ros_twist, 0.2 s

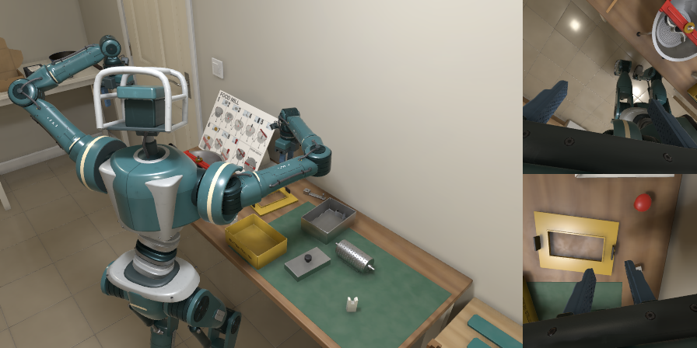R 537 -241 146, 1 4 -100, 97 -26 0, 41. L 268 289 418, 0 1 -100, 0 -100 -1, 110. Base. Camera -800 -674 1020, 77 31 -55, 37 -93 0

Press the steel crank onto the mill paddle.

right_twist: {linear: {x: 0.075, y: -0.200, z: -0.109}, angular: {x: -0.09, y: 0.03, z: -0.03}}
right_gripper: {position: 0.041}
left_twist: {linear: {x: 0.000, y: 0.000, z: 0.000}, angular: {x: 0.00, y: 0.00, z: 0.00}}
left_gripper: {position: 0.110}
cmd_vel: {linear: {x: 0.000, y: 0.000}, angular: {z: 0.00}}
